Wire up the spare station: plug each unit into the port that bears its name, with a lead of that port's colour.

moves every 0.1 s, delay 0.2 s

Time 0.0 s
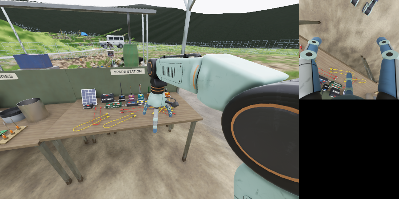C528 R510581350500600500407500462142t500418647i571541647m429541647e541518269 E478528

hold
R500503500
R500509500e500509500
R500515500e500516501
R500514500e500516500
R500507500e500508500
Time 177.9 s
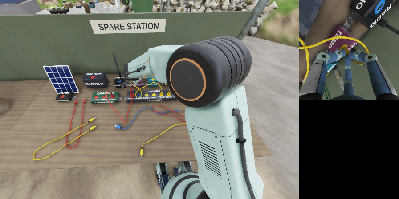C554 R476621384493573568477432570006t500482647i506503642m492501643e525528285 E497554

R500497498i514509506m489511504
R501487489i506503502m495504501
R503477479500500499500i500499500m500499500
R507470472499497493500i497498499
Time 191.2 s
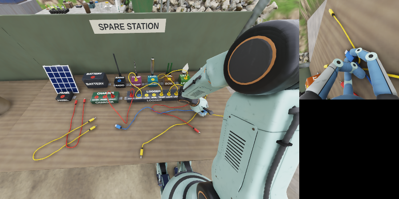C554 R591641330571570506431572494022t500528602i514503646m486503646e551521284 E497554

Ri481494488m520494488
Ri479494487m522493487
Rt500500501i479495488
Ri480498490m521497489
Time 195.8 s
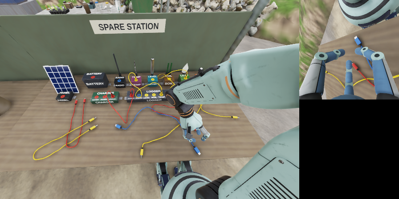C554 R560621285551574457446567552032t500478646i522512647m479512647e549508259 E497554

R500526535496498497500
R501526519
R501519508
R500509503
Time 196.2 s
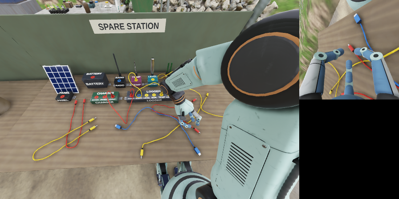C554 R560629302556569455446572543032t500476647i521512647m479512647e544517277 E497554

R500503500
hold
hold
hold
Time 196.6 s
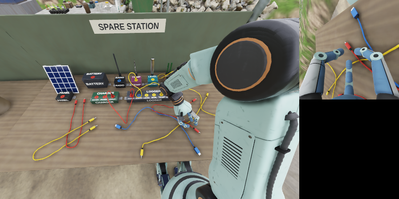C554 R560633304556569455446572544032t500476647i521512647m479512647e543520281 E497554

R506502496504502505500t500505500i495497500m505497500
R512504492507505509500
R513507490506504507500t500502499i497499499m502499499
R511511491t500508497i490495495m510495495
R507513494t500502500i499500500m502499500
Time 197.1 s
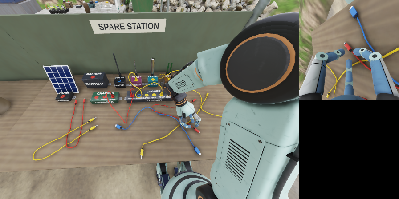C554 R563634302550575457443566549025t500480647i518510647m482510647e546518278 E497554

R503512497t500500501m500500501
R501509499
R500505500
R500502501
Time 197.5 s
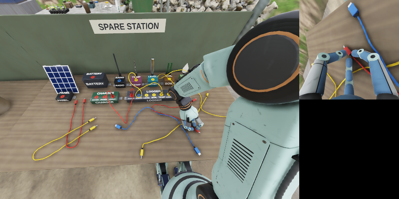C554 R566639299548577458442563551017t500483646i514508646m486508646e547518278 E497554

R500501500
hold
hold
Ri482491491m518491491
Ri482491490
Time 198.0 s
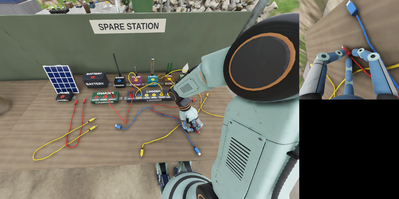C554 R566640299548577458442563551019t500482647i515508646m485508646e547519279 E497554

Rm515492492
Ri489497494
Rm510498495
Rm510499495
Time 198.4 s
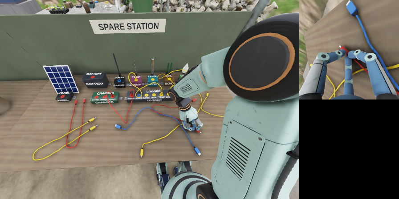C554 R566640299548577458442563551006t500482647i507501642m493501642e547519279 E497554

Ri489499495
hold
hold
hold
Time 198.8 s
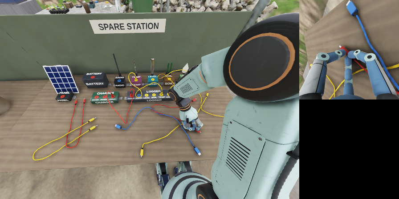C554 R566640299548577458442563551006t500481647i507501643m493501643e547519279 E497554

hold
hold
R500496500i510509504m490509504
R500492500i512511505m488510505
R497486503i513511505m487510505
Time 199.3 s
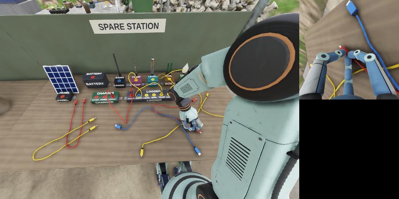C554 R566640299548577458442563551006t500481647i507501643m493501643e547519279 E497554

R492482507i505503502m496503502
R488482510i499499500m501499500
R487484511
R492491507i498498499
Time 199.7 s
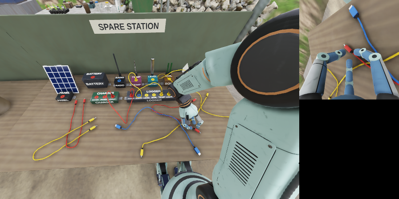C554 R563633301548578458442563551025t500482647i518511648m482511648e547516276 E497554

R497498503m501499499
hold
hold
hold
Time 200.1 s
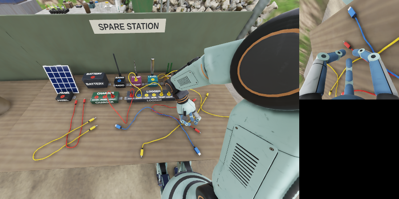C554 R560630304548577458442563551020t500482647i516509647m484509647e546516275 E497554

R505510497495499495500
R510519493492497491500
R511519492494498494500
R511515491
R509512492
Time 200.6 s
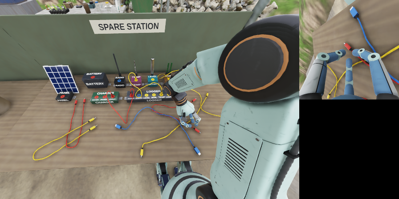C554 R563634303554571455446570546020t500482647i516509647m485509646e544520281 E497554

R505511496
R502508499
R500505500
Rm499502501
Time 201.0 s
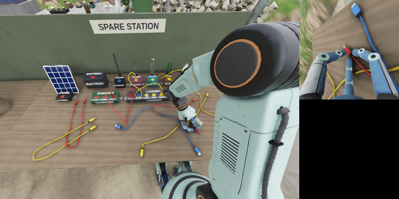C554 R566640300555569453447572544020t500482647i516508646m485509646e545522285 E497554

R501503499i500504502m499504502
Ri501505502m499505502
Ri501506502m499506502
R501501499i501507502m499507502
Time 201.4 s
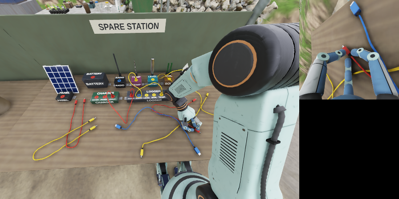C554 R566641300555570454446572545018t500482647i515505645m485505645e544523285 E497554

R500496500i501508502
R500492500m499507502
R501494500i502506501m499505502
R502500499i501500500m500499500
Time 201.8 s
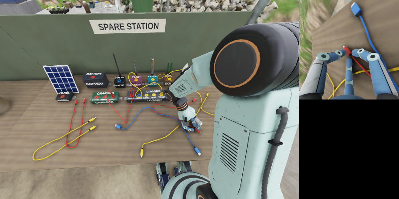C554 R566639300555570454446572545020t500482647i515510647m485510647e544522284 E497554

R503506498i500497499m500497499
R503509498i500496499
R502509498i500498500m500499500
R501507499m499502501
